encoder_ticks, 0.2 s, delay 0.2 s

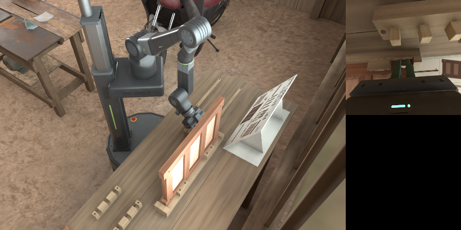R joints 46 62 116 -9 -44 0, 364 -375 839, 56 -43 -71, 61 80 0, 12. Torso joints 534. Base. Camera 193 -1267 2072, 1 63 -77, 100 -4 -1
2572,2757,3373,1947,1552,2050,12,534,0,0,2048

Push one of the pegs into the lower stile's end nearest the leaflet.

2567,2759,3341,1949,1569,2053,0,534,0,0,2048
